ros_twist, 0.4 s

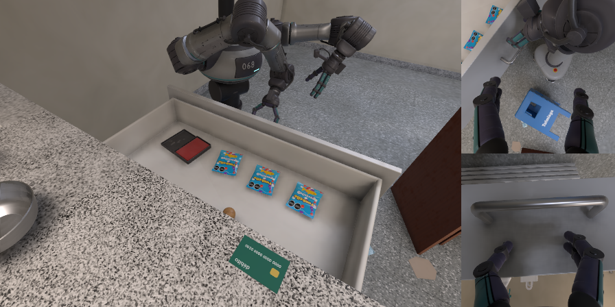R 257 -46 99, 30 -64 -71, 90 43 0, 61, tips 0 -37 96, 8 36 97, -8 36 97. L 300 101 205, -29 -37 -88, -79 62 0, 83, tips 0 50 96, 8 -49 97, -8 -49 97. Camera 677 -477 545, -57 42 -71, 58 82 1

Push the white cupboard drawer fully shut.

right_twist: {linear: {x: 0.054, y: -0.130, z: -0.001}, angular: {x: -0.03, y: -0.01, z: -0.01}}
right_gripper: {position: 0.061}
right_thumb: {thumb_x: 0.000, thumb_y: 0.000, thumb_z: 0.000}
right_index: {index_x: 0.000, index_y: 0.000, index_z: 0.000}
right_middle: {middle_x: 0.000, middle_y: 0.000, middle_z: 0.000}
left_twist: {linear: {x: 0.000, y: 0.000, z: 0.000}, angular: {x: 0.00, y: 0.00, z: 0.00}}
left_gripper: {position: 0.083}
left_thumb: {thumb_x: 0.000, thumb_y: 0.000, thumb_z: 0.000}
left_index: {index_x: 0.000, index_y: 0.000, index_z: 0.000}
left_middle: {middle_x: 0.000, middle_y: 0.000, middle_z: 0.000}
